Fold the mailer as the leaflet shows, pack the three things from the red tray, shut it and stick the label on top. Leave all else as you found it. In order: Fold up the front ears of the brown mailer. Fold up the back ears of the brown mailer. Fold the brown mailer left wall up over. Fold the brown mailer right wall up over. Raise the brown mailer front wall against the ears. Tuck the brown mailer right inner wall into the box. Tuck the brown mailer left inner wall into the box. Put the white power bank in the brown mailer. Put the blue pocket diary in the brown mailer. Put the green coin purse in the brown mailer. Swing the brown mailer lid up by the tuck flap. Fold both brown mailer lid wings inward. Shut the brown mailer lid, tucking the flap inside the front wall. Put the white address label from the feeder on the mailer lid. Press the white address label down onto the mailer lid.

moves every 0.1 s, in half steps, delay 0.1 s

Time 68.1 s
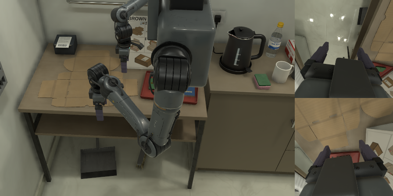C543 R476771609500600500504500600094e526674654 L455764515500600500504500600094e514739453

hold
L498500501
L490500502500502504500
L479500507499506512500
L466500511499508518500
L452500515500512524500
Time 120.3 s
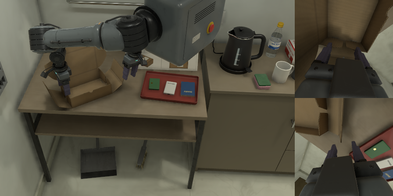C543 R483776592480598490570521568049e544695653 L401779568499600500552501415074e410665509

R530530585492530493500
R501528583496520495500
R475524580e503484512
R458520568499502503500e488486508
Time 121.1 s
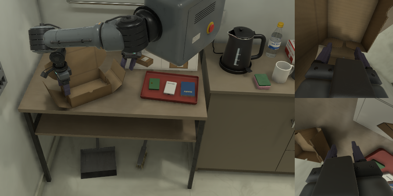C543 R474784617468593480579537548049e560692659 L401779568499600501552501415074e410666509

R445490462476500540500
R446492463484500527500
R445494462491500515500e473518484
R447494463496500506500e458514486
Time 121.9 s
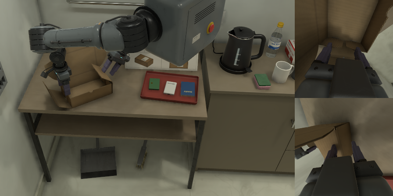C543 R450779603445577466565564540049e556699653 L401779568499600500552501415074e410666509

R504500498502500499500
hold
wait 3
R505502497
R507502497
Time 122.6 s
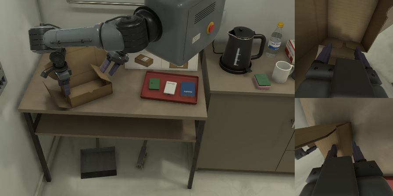C543 R450779603445577467566564540049e554700653 L401779568499600500552501415074e410666509

hold
hold
hold
R483498486501500497500
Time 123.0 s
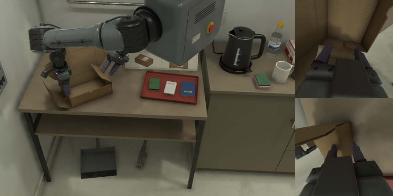C543 R450779602445577467566564540049e555700653 L401779568499600500552501415074e410666509

R463496473505500491497
R467502476514500474500
R483514488525500458495
R495524498530500451500
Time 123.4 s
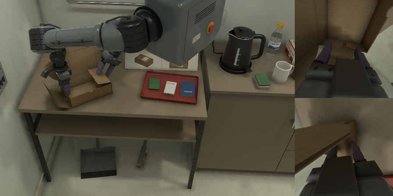C543 R445779598456586473573551545049e544700649 L401779568499600501552501415074e410666509

R503532501531500453492e379474437
R506540504524500462500
R506548504518500472491
R513550505510500482500
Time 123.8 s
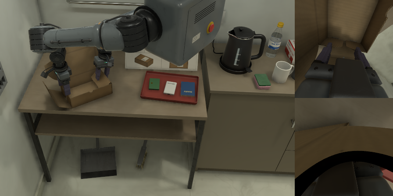C543 R444786599485599491584517551034e520695638 L401779568499600501552501415074e410665509

R511542504505500496490
R511526506511500499488
R506516504520502500491
R505510506536502501500e493522466
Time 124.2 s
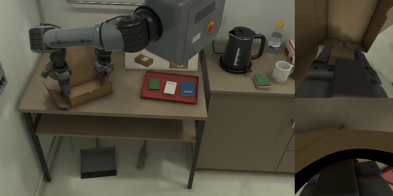C543 R446792600490599499585509552019e516696632 L401779568499600501552501415074e410665509

R504504509548502504500e500538452
R509502509555500505500e503542444
R509500511560498505495e502540437
R510496508557494504500e501534440
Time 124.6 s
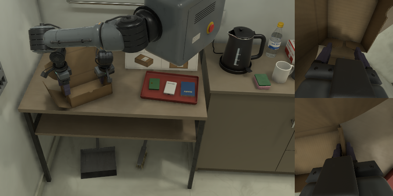C543 R446792602486593534585493552018e515703622 L401779568499600500552501415074e410666509

R508496507551494501500e497524446 L507518497499500498500
R507506506538496500500e495512460
R505516502522498501500e495504476
R507524501e496504482
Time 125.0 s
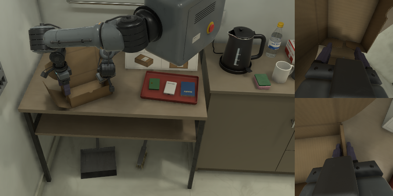C543 R447791603481579558583482552021e516708614 L401779569499600501552501415074e410665509

R506532499508502498491e494504483
R508534498
R508532498506500499506
hold
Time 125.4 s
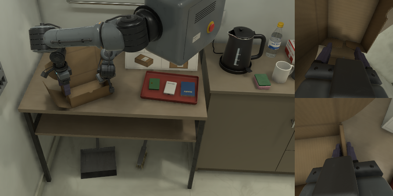C543 R447792603482579559584481551022e517708613 L401779569499600501552501415074e410665509

hold
R506528499508498498500
R506524499512498501510
R506522499512498503506
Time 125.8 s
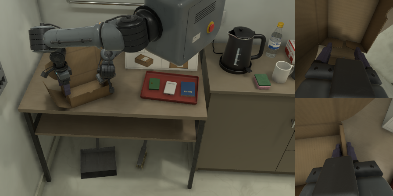C543 R447792603482579559583481552029e517709613 L401779569499600501552501415074e410665509

R506518499513500505500
hold
R508518498
hold
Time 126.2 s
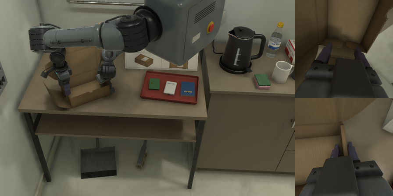C543 R446792603480577560583481553028e516708614 L401779569499600501552501415074e410665509

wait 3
R510508498506502499471
R510500498501504502500
R505496496491504519500e527504538
R500494496482502533500e542496571 L506512495497500499476
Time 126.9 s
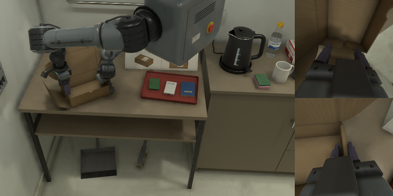C543 R447791603481579559583481552028e517709614 L401779569499600501552501415073e410666509

R502494499482500524500 L506484495
R500492500 L504452494499496498500
L486434493498476496500
R498498496 L477442489497454493500e493472481
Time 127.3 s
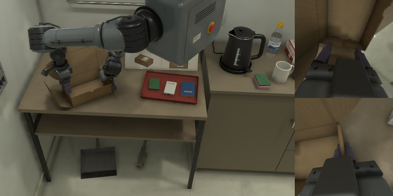C543 R447790603469580551585499552013e523709624 L402774568500600501553501415070e409663507

R518500501498504501500 L482466495498436492500e496490486
R539502499498508501500 L493488499498426490500e500508491
R555502495500512500500e548528504 L501500502497424488500e503518497
R559500495500514500500e554532502 L503500507497426488500
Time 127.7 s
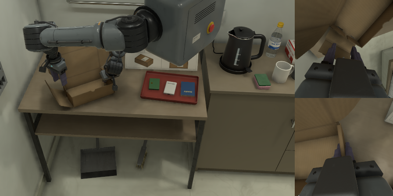C543 R451790602471581551587500550013e527711625 L398766567506600500585495448049e408660504

R561502494501514502500e549526502 L505500511496428491500
R559500495501514502500e546522499 L502498514496428491500
R553502495500512500500e540518497 L498498514498426490500
R540502497502510499500e532512498 L492500510498430490500
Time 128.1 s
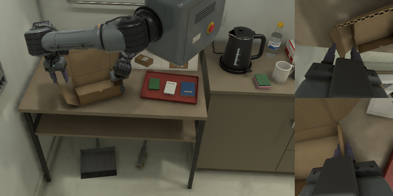C543 R464790601476581554592500540013e538717625 L399765569513599503599487502049e409664504

R522500496e517506499 L494500505497456495500
R506500499500502500500
hold
hold
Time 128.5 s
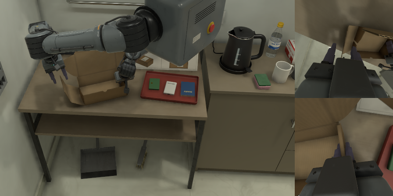C543 R470790600479580556594500535013e543719625 L398765570516599506592483535049e409666503

L500500500
hold
R497500499
hold
R498502501
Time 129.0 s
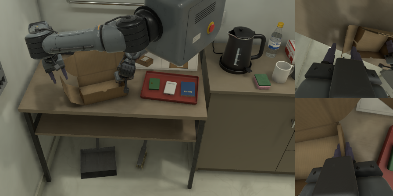C543 R470790600479580556594499535013e543719625 L398765570516599506592483535049e409666503

hold
R500500500
hold
R499500498
R497500499 L499500498499498498500 B499501498
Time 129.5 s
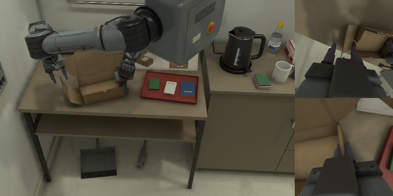C543 R470790600479580556594499535013e543719625 L398765570516599506592483535049e409666503

R495500498499498503500 L497500495 B499501495
R492500497499496503500 L495502489500498500500 B498501493
R491500500500496500500 L492502488501496502500 B498502491
R488500497500496500500 L493500485500496500500 B497503489
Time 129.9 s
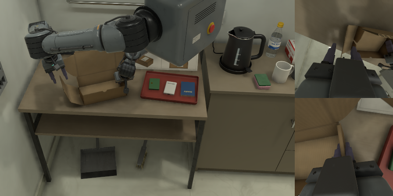C543 R470790600479580556593500536013e543718624 L398765570516598506592483535049e409666503

R484498494501496502500 L492500484500494500500 B497503488
R485498496500494500500 L492500482500494500500 B496503486
R485500496500492500500 L491500480500494500500 B496504484
R482500495499492503500 L490500478500492500500 B496504482
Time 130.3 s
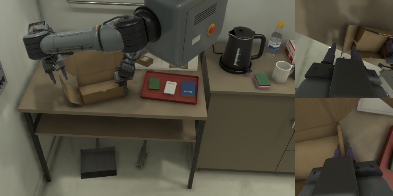C543 R469790600479580556593500536013e544717622 L398765570516599506592483535049e408666502

R477500493498492501500 L486500475500492500500 B495505481
R478500495500492500500 L486500475500492500500 B495505480
R479500492500492500500 L488502470500492500500 B495505479
R477498493501492502500 L487500471500492500500 B494505478
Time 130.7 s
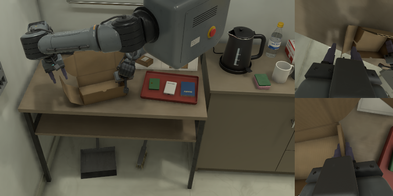C543 R469790600479580555593500536013e546716619 L398765570516599506592483535049e405666502

R478500495501492502500 L487500471500490500500 B494505477
R477500493498490501500 L487500471500490500500 B494505477
R475498494498490501500 L487500471500492500500 B494506477
R475500494500492500500 L485500472500492500500 B495506477
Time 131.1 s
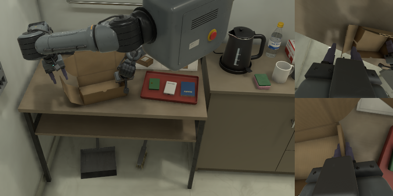C543 R470790600479580555593500536013e548713615 L398765570516599506592483535049e403666501

R476500491500492500500 L486500469500490500500 B495505477
R477498493500490500500 L487500473500490500500 B494505478
R480500496501492502500 L490500474500492500500 B494505479
R480500494499492503500 L487500473500492500500 B495505480
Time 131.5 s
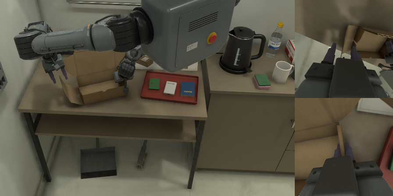C543 R469790600479580556593499536013e550712611 L398765571516599506592483535049e400666501

R478498495498492501500 L486500475500492500500 B496505481
R480500496500494500500 L488500479500494500500e497490479 B496504482
R482500495500494500500 L491500480500494500500 B496503483
R487500495500494500500 L492500482500494500500 B496503485
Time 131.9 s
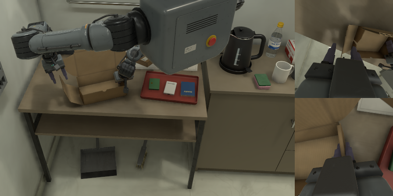C543 R469790600479580556594500535013e551710607 L398765570516599506592483535049e398665501

R488500497501494502500 L492502484500494500500 B496503487
R488498497 L493500485 B497503489
R490498498500498500500 L495500489500498500500 B498502491
R493500499500496500500 L495498494500498500500 B498502493
